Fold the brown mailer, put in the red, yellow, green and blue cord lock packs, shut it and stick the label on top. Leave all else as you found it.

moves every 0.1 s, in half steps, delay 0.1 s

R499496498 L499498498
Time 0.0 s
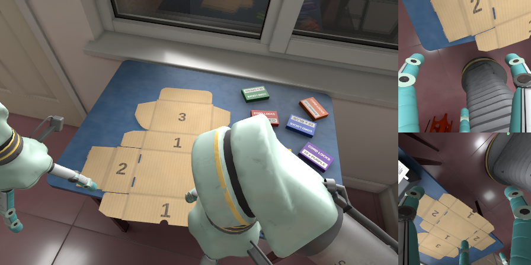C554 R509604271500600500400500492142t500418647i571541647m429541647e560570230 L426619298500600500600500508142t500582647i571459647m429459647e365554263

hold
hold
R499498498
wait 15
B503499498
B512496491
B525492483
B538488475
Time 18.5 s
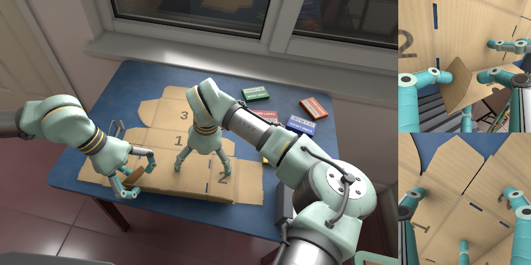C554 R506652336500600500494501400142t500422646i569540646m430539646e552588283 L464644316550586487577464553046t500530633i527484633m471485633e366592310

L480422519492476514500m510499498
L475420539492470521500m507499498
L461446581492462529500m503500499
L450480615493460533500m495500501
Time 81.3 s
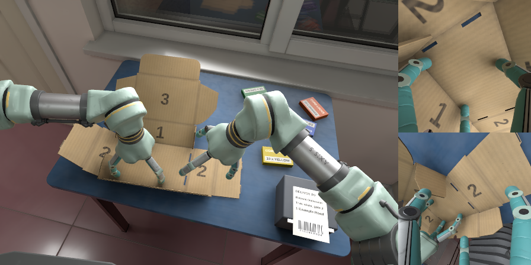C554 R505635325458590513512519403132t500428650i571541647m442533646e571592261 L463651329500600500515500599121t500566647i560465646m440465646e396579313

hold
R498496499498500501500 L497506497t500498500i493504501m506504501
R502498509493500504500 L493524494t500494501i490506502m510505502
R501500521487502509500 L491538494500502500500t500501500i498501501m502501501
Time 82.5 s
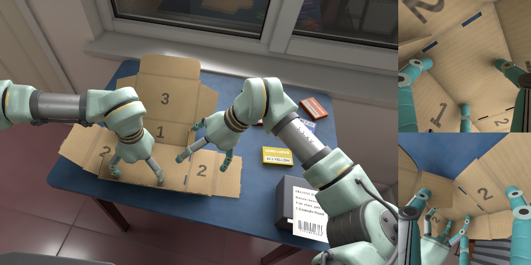C554 R503637333451587504510510401132t500428650i571541647m442533646e564593270 L463651329500600500515500599119t500566647i559466646m440467646e396579313

L491540494500500500500
Lt500503500m504498502
Lm505498502
Rt500491497m495503501
Rt500475488m493505500 Li496500503
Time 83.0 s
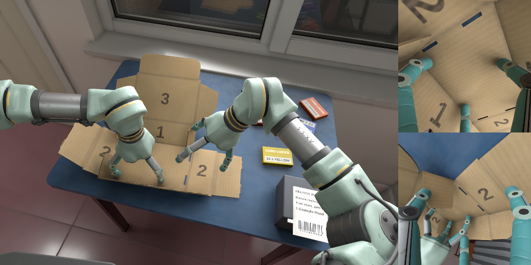C554 R503637333451587504510510401132t500428650i571541647m441533646e564594270 L463651329500600499515501599120t500568646i559466646m441467646e396579313

Rt500472486m486508496 Lt500502501m505498502
Rt500483491m486508495
Rt500496497m487507495 Lm506498502
Rm491505497 Lt500502500i495500502
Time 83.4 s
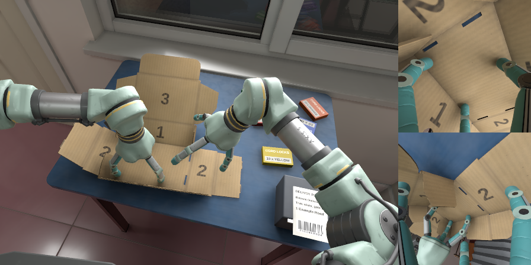C554 R503637333451587504510510401142t500401638i571541647m427542643e564594270 L463651329500600500515500599120t500568647i559467647m441467647e396579313

Rt500502501m493505497
Rm493504497
Rm494504497
Lt500501500
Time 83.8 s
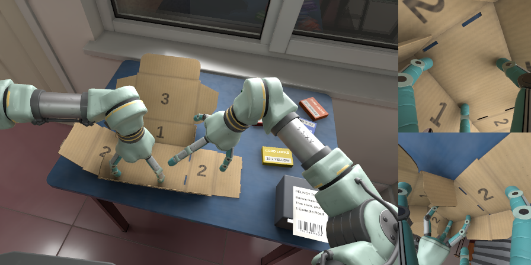C554 R503637333451587504510510401142t500403639i571541647m417548639e564594270 L463651329500600499515501599120t500568647i559466647m441467647e396579313

hold
Lm507498501
Li494500501
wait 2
R498504499498500493500 Lt500501500m508498502
R500510500495500488500 Li493500502
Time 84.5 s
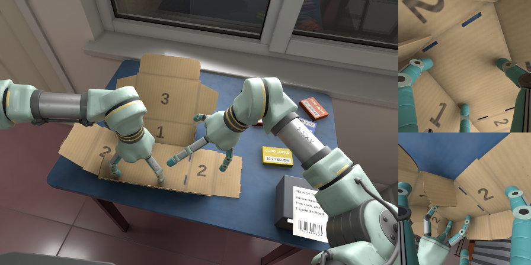C554 R503637333451587504510510401142t500403639i571541647m414550638e564594270 L463651329500600500515500599120t500568647i559466646m441466646e396579313

R500510500493500486500
R501510498493500488500
R499506496494500490500 Lm509498502
R500506492496498491500
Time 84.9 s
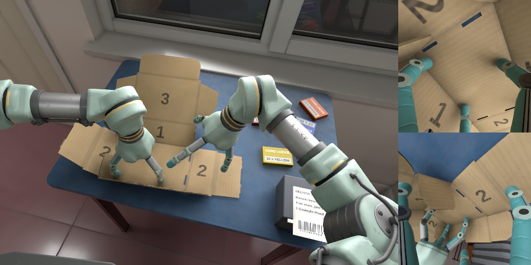C554 R503638333457590502510507401142t500403639i571541647m414550638e563592272 L463651329500600500515500599120t500567647i559466646m441466646e396579313

R499504489496498491500 Li492500503
R497506487496498491500
R496506484497498489500
R495504482499498489500 Lm510498502
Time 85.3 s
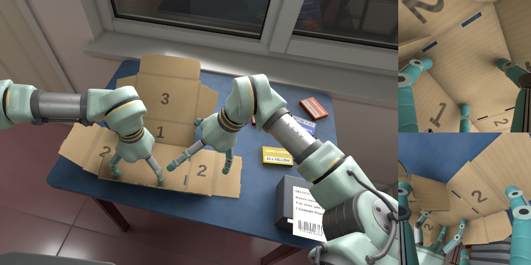C554 R503639331461592499511504401142t500403639i571541647m414550638e562591272 L463651329500600500515500599120t500567647i559466646m441466647e396579313

R496504478
R496504476500498494500 Li491501502
R499504475501496496500
R497506474502496499500 Lm510499501
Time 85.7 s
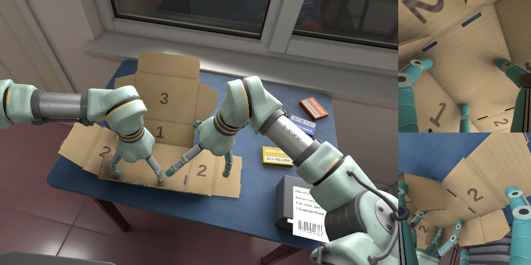C554 R503640329466594500512504401142t500399636i571541647m414550638e563590272 L463651329500600499515501599120t500567647i559466647m441466647e396579313

R497508472502494499500 Lt500501499
R498510470503494497500t500505503 Lm511499501
R498512468504494495500 Li490501503
R496514468504496493500 Lm511499502
